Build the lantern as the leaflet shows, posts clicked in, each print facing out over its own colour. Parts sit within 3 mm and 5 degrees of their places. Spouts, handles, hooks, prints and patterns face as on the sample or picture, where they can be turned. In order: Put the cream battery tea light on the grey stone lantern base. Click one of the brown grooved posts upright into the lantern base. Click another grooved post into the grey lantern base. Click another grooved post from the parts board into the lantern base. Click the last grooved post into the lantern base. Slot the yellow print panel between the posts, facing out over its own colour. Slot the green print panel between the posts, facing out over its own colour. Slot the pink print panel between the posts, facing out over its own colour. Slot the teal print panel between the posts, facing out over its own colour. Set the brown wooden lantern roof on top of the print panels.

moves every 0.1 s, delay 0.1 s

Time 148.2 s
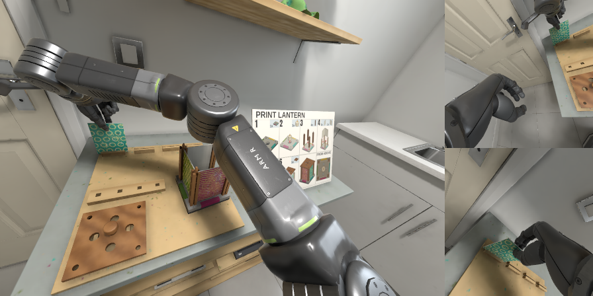C534 R416568359515597517460490591000t515541624i523553625m506553625r490540562l479540555e498529322 L416544258500600500571500430014t515468624i524439625m506438625r490460566l479461559e397514173 E454524

R501487500t501514494m499491495r500500497l500500498
hold
Ri499493497m499492496r500501498l500501498
hold
hold
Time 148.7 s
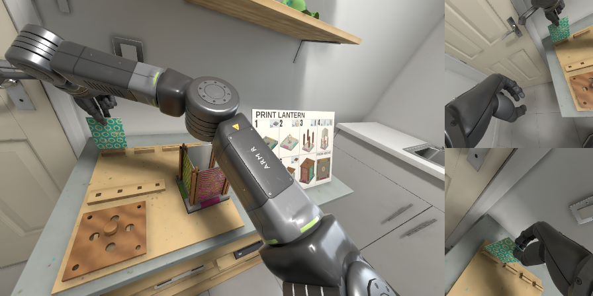C534 R416565360515597517460490591000t515541624i523554625m506552625r490541558l479540552e498527321 L416544258500600500571500430014t515468624i524439625m506438625r490460566l479461559e397514173 E454524

Rr499501499l500501499
hold
R502499500
Rr500501499
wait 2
R509494495500498500500
R517489490501494500500
R529482484502490499500e536482514
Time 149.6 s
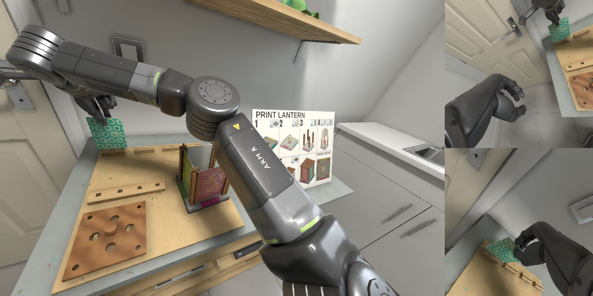C534 R416565360515597517460490591000t515541624i523554625m505552625r490542556l478541551e499527322 L416544258500600500571500430014t515468624i524439625m506438625r490460566l479461559e397514173 E454524

R537478478503486498500
R544474474503483498500
R547473472503482498500
R548472472503482498500e555489511
R548472472504481498500e554489506
